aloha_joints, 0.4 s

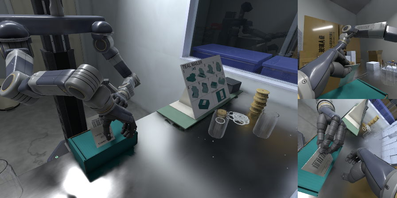R joints 5 81 -46 33 74 -93 -64, 630 -57 893, -1 -14 -99, 4 99 -14, 42, tips 15 18 124, 21 75 125, 4 76 126, -13 76 121, -28 77 110. L joints 44 36 -80 96 -78 10 148, 531 -54 918, 30 -86 -41, -66 12 -74, 0, tips 16 -41 124, 21 -52 125, 4 -51 125, -13 -50 122, -27 -49 109. Torso joints 466. Base. Camera 1008 -276 1275, -63 61 -49, 67 74 5
[0.777, 0.624, -1.395, 1.679, -1.368, 0.176, 2.585, 0.00, 0.016, -0.041, 0.124, 0.021, -0.052, 0.125, 0.004, -0.051, 0.125, -0.013, -0.050, 0.122, -0.027, -0.049, 0.109, 0.087, 1.419, -0.803, 0.582, 1.297, -1.617, -1.119, 0.44, 0.015, 0.018, 0.124, 0.021, 0.075, 0.125, 0.004, 0.076, 0.126, -0.013, 0.076, 0.121, -0.028, 0.077, 0.110, 0.466, 0.000, 0.000, 0.000]

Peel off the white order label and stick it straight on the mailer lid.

[0.756, 0.614, -1.358, 1.656, -1.341, 0.205, 2.550, 0.00, 0.017, -0.051, 0.120, 0.020, -0.044, 0.122, 0.004, -0.048, 0.123, -0.013, -0.050, 0.121, -0.027, -0.049, 0.109, 0.027, 1.439, -0.805, 0.494, 1.295, -1.606, -1.194, 0.44, 0.015, 0.019, 0.125, 0.021, 0.075, 0.125, 0.004, 0.075, 0.125, -0.013, 0.076, 0.121, -0.028, 0.077, 0.110, 0.466, 0.000, 0.000, 0.000]
